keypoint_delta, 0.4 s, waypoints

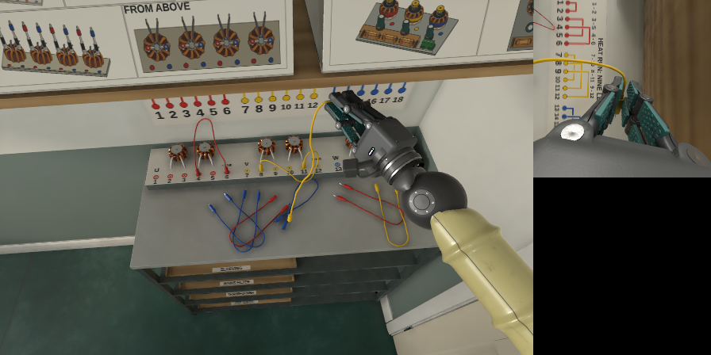R 128 424 434, -46 0 89, 24 -96 13, 11. Base. Camera 965, -2 84 54, 100 3 0

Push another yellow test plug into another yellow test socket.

R500500500501495500499504499 B500500500
